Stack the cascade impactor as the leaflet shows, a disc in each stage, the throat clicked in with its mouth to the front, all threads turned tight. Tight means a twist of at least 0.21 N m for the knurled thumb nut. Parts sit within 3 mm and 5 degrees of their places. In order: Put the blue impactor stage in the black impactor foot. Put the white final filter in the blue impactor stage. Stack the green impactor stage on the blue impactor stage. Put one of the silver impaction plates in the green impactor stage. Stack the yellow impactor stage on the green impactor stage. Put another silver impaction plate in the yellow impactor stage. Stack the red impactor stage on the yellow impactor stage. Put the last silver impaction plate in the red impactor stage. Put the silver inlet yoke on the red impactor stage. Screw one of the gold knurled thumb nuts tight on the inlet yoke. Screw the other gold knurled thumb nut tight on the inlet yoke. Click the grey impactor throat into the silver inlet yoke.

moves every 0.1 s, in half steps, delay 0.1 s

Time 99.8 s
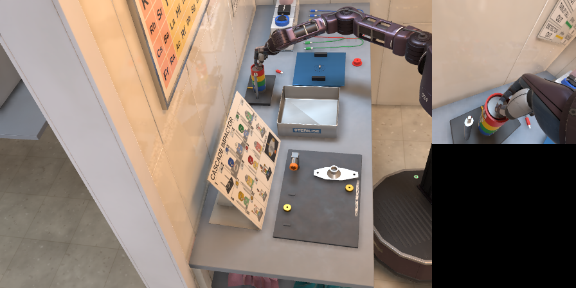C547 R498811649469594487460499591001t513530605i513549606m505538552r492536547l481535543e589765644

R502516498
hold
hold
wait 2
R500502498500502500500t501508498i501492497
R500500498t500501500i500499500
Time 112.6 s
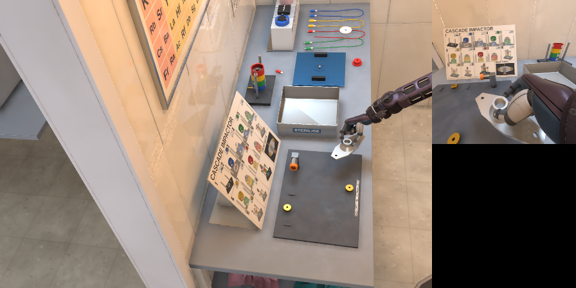C547 R571816536463573443416500554012t513521604i512556605m506537553r491536547l482535543e663751535

R419418503500480502500e436508496
R433430502500488502500e449516497
R447442500500492502500e453512497
R451444501500492502500e448498492
R449442499500492502500e435476482
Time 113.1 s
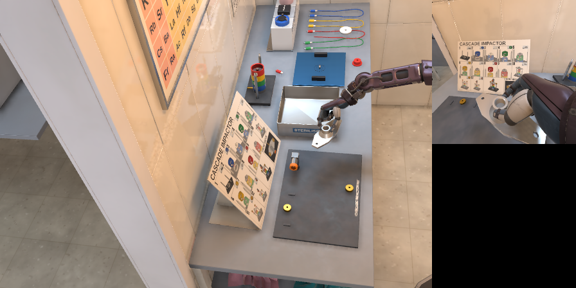C547 R553798537473573438408500540012t513521604i512556605m506537553r491536547l482535543e647751534

R448444496500492502500e430466475
R456454492500494502500e438470475
R470468493500496502500e458484481
Re480494492
hold
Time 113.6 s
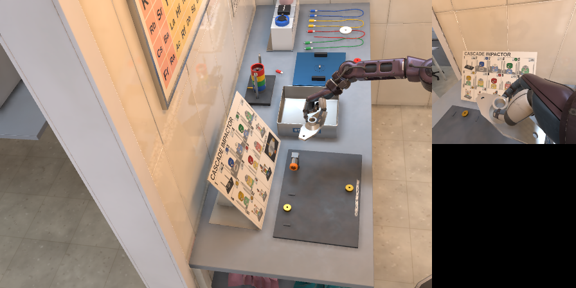C547 R541787537477573436406500534012t513521604i512556605m506537553r491536547l482535543e633745529

hold
hold
hold
hold
hold
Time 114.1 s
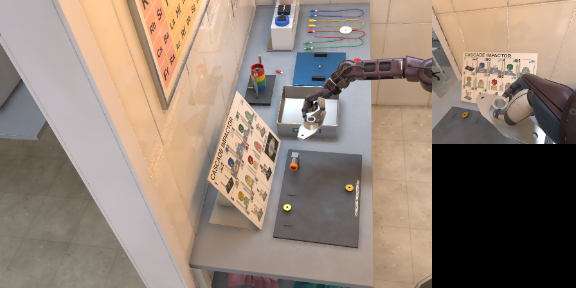C547 R541786537476573436406500534013t513521604i512556605m506537553r491536547l482535543e632744528

R503496495
R505496495
Rt505539480r500501500
hold
hold
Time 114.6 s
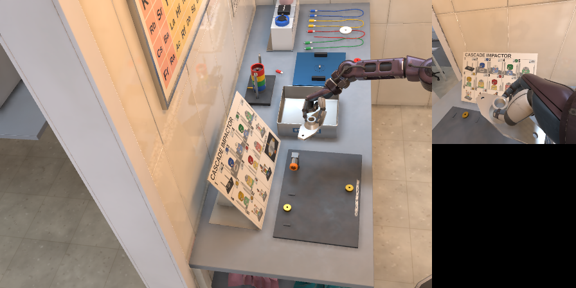C547 R541786537476573436406499534013t513521604i512556605m506537553r491536547l482535543e633744529

hold
B499497501
B498492502
B496487504
R502498502 B495483506
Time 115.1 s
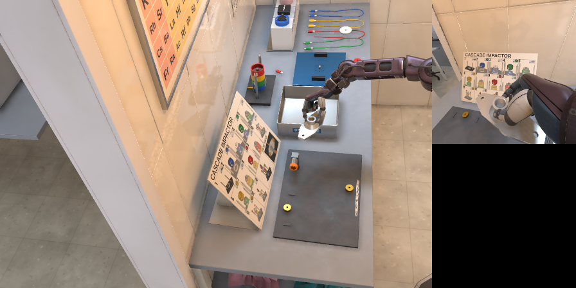C547 R541786537477573436406500534012t512522604i512556605m506537553r491536547l482535543e633744530

B493479507
B492474508
B491469510
B490465511
B489461512
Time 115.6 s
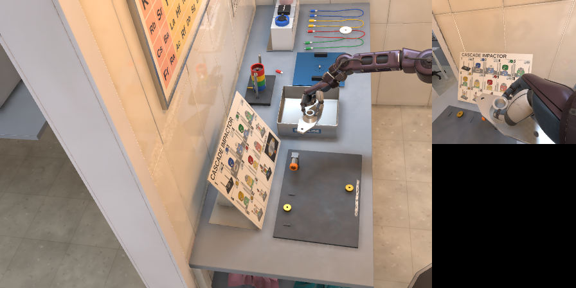C547 R541786546478573436405500531012t512522604i512556605m506537553r491536547l482535543e632744541

B488458514
B486454515
B485450516
B485448516
B484445518
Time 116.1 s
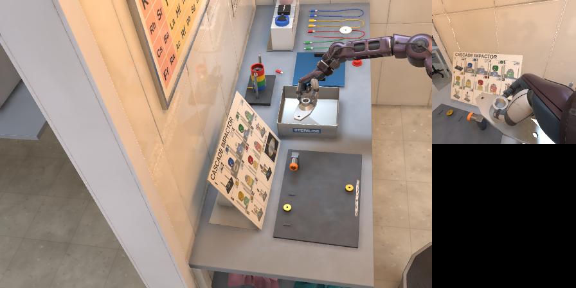C547 R539786563482573434404500526012t512522604i512556605m506537553r491536547l482535543e631744562

B483442519
B483440519
B482438519
B482436520
B482436521
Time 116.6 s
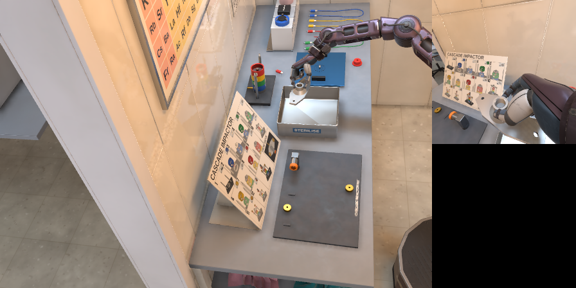C547 R535786584486573433402500520012t512522604i512556605m506537553r491536547l482535543e627744590

B481435521
B481436521
R503496495500500500500 B481434521
B482434521
B481434521
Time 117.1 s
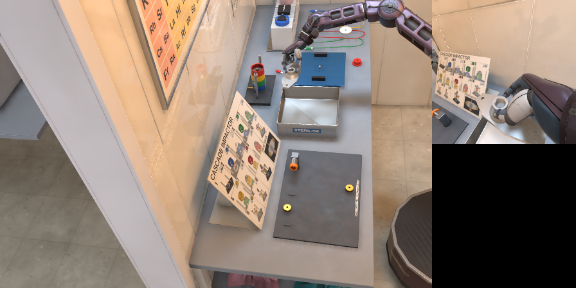C547 R530786608491573432401500512012t512522604i512556605m506537553r491536547l482535543e621744621

B482436521
B482438520
B482439519
B483442518
B484444518
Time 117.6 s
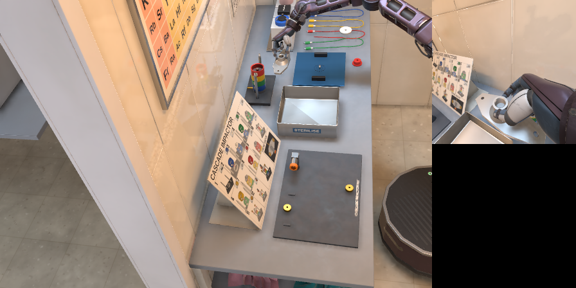C547 R522786630497573432400500505012t512522604i512556605m506537553r491536547l482535543e612744650

B485447517
B485450516
B486452515
B487456514
B488460513
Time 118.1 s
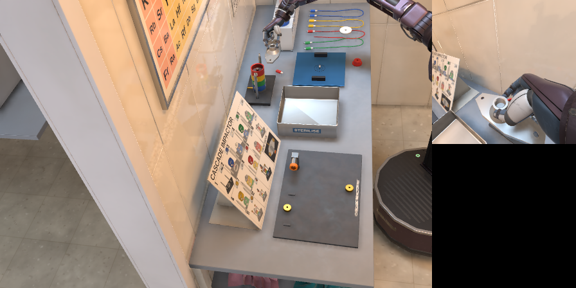C547 R515786649501573432400500498012t512522604i512556605m506537553r491536547l482535543e604744674

B489464512
B491468510
B492473509
B493477507
B495482506
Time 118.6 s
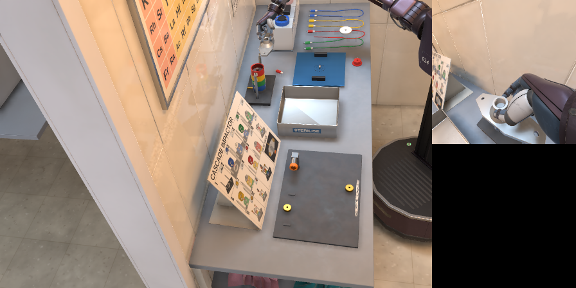C547 R509786661504573432400500494012t512522604i512556605m506537553r491536547l482535543e597744689

B496486504
B497491503
hold
hold
hold
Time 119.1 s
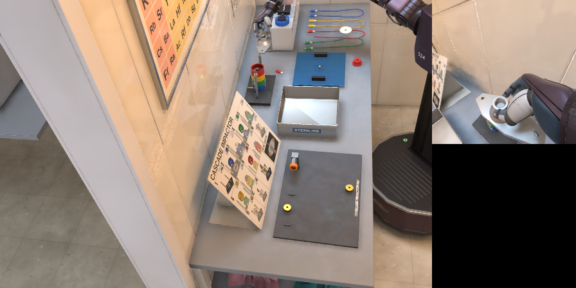C547 R507786665505573432400500493012t512522604i512556605m506537553r491536547l482535543e594744695

hold
hold
hold
hold
R487506484
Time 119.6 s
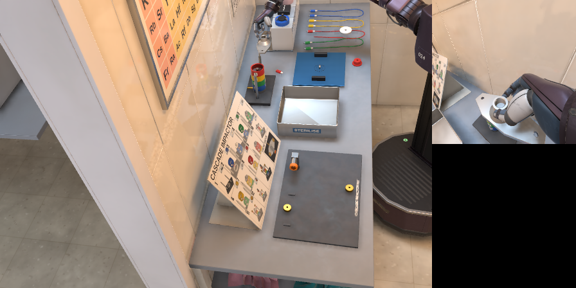C547 R507786665505573432400500493012t512522604i512556605m506537553r491536547l482535543e594744695

R470516471
R458526459
R455526456e446518439
R460522461e452520440
R470516469e460522451
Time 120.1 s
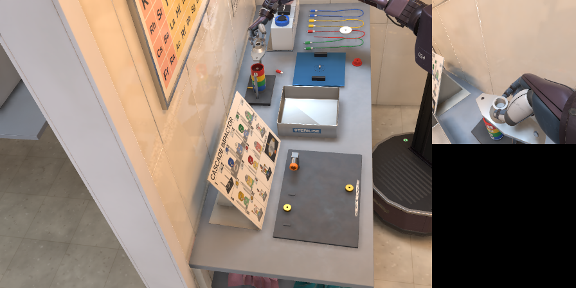C547 R501790659505573432400500492012t512522604i512556605m506537553r491536547l482535543e586747685

R486508482e479516473
Re492506491
hold
hold
hold
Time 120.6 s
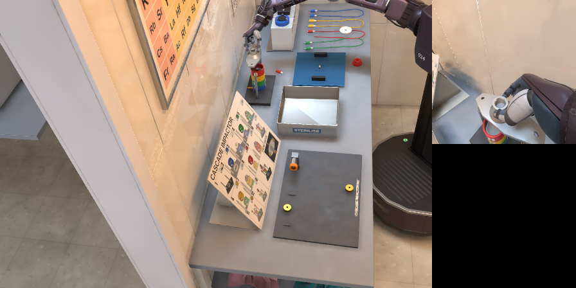C547 R495794653505573432400500493012t512522604i512556605m506537553r491536547l482535543e581749679

hold
R504496499500498500500
hold
hold
hold
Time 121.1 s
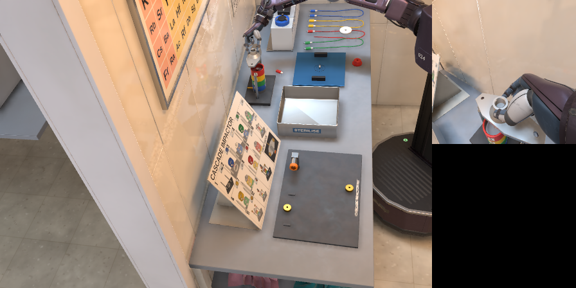C547 R495794654505573432400500492012t512522604i512556605m506537553r491536547l482535543e581750678

R510504486502502500500
R518510474504502499500e509474506
R518514476e507478503
R512514486502502502500e501494504
R507510493
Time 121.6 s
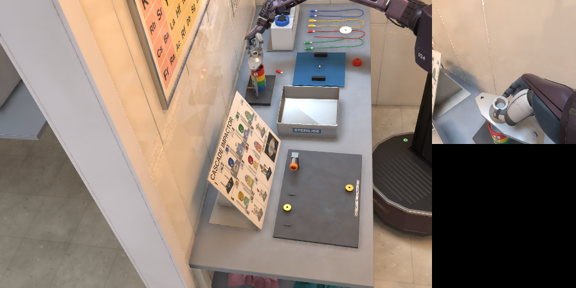C547 R497796650505574433400500493012t512522604i512556605m506537553r491536547l482535543e582746679

R504502497
hold
R504496499
hold
hold
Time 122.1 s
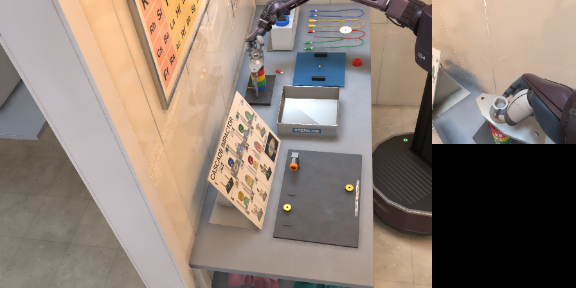C547 R498798649504574433400500494012t512522604i512556605m506537553r491536547l482535543e583746680

R504500499
R504504499
R504508499
R502508500
R502508500
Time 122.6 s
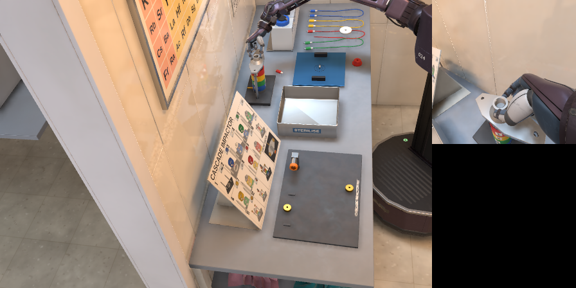C547 R498799649504574433400500494012t512522604i512556605m506537553r491536547l482535543e583747680

R504510499
R504508499
R504508499
R504510499
R504510499
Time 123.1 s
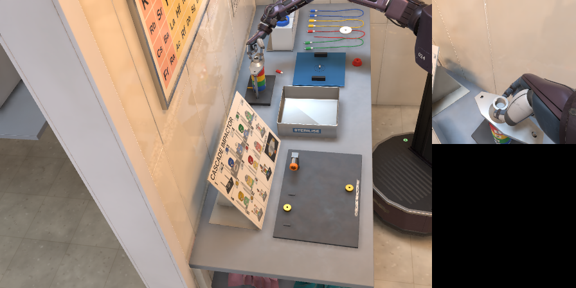C547 R498802649504574433400500494012t512522604i512556605m506537553r491536547l482535543e582748680

R504508499
R504506499
hold
hold
hold
